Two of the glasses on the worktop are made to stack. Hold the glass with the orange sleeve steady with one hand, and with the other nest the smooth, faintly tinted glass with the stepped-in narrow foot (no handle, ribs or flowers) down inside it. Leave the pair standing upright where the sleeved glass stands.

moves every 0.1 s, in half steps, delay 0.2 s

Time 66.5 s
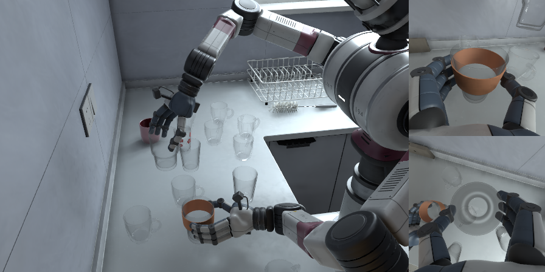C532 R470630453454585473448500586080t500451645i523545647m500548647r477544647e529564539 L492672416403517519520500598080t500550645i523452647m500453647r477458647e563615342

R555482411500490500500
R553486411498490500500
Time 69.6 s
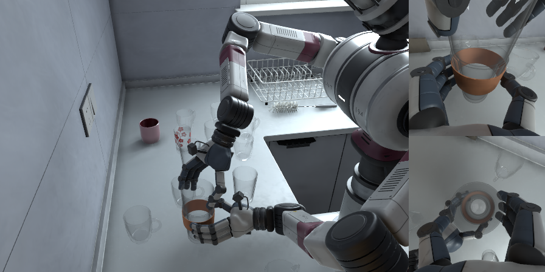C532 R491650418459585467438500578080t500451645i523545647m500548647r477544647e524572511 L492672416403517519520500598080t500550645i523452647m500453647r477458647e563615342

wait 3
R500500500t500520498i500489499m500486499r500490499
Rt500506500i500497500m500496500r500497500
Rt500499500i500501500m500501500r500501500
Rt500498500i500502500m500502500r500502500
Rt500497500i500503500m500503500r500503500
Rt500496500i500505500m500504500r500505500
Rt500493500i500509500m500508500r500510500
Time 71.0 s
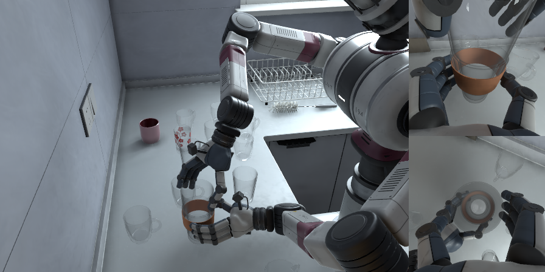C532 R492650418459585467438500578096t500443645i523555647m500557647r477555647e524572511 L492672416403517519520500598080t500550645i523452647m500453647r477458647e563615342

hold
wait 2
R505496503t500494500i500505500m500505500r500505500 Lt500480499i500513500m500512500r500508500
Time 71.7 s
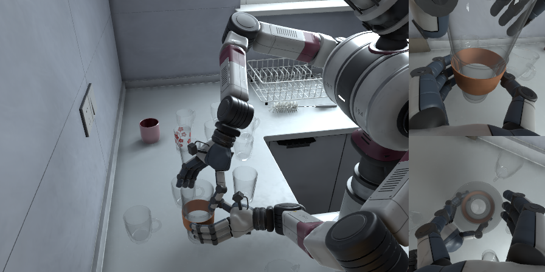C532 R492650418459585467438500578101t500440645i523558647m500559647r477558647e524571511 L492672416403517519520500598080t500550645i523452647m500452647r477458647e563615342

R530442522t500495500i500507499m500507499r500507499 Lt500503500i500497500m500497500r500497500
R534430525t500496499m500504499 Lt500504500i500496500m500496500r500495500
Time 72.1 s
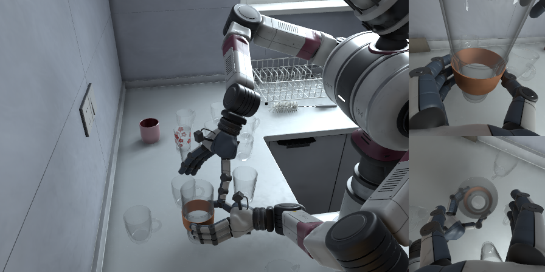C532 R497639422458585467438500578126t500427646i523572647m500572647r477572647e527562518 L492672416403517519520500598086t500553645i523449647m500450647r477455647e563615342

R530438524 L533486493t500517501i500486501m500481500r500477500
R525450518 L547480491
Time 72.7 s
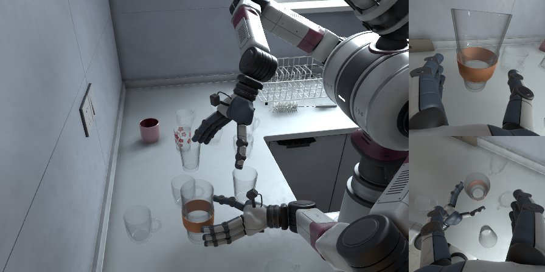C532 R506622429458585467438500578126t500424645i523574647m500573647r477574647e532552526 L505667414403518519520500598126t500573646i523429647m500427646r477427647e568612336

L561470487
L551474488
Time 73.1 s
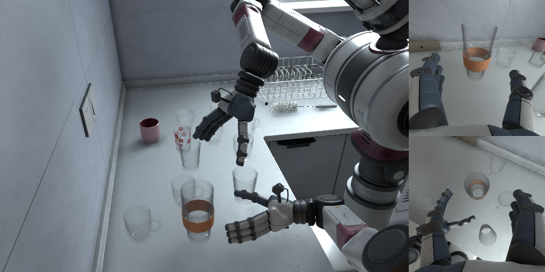C532 R506621429459585467438500578126t500424645i523574647m500573647r477574647e532552526 L519661411403518519520500598126t500575645i523426647m500426647r477426646e575611330

L510494498
hold
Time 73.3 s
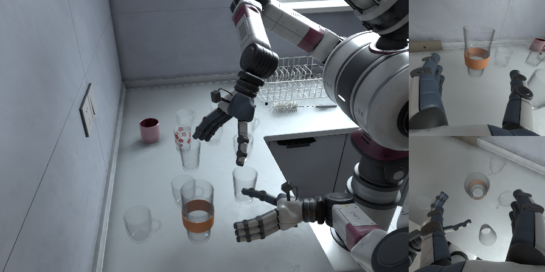C532 R506621429459585467438500578126t500424645i523574647m500573647r477574647e532552526 L522659410403518519520500598126t500575645i523426647m500426647r477426646e577611329

L500500500
hold
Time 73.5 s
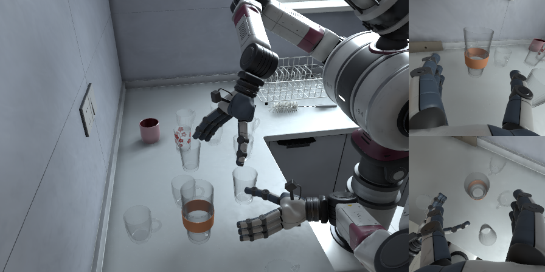C532 R506621429459585467438500578126t500424645i523574647m500573647r477574647e532552526 L523658410403517519520500598126t500575645i523426647m500426647r477426646e577611329

hold
hold
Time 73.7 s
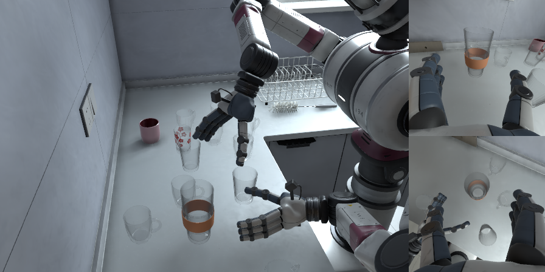C532 R506621429459585467438500578126t500424645i523574647m500573647r477574647e532552526 L523658410403517519520500598126t500575645i523426647m500426647r477426646e577611329

hold
hold
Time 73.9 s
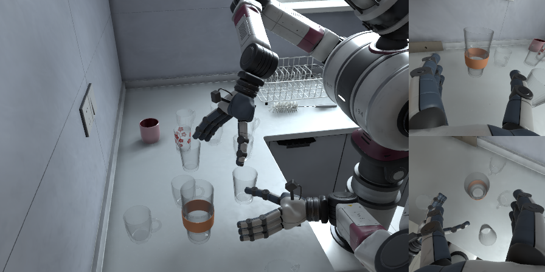C532 R506621429459585467438500578126t500424645i523574647m500573647r477574647e532552526 L523658410403517519520500598126t500575645i523426647m500426647r477426646e577611329

hold
hold
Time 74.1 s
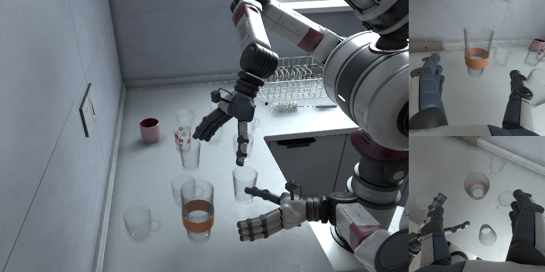C532 R506621429459585467438500578126t500424645i523574647m500573647r477574647e532552526 L523658410403517519520500598126t500575645i523426647m500426647r477426646e577611329

hold
hold
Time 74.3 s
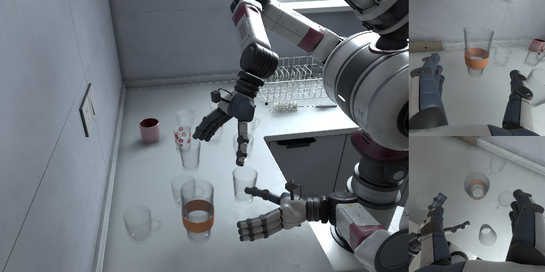C532 R506621429459585467438500578126t500424645i523574647m500573647r477574647e532552526 L523658410403517519520500598126t500575645i523426647m500426647r477426646e577611329

done
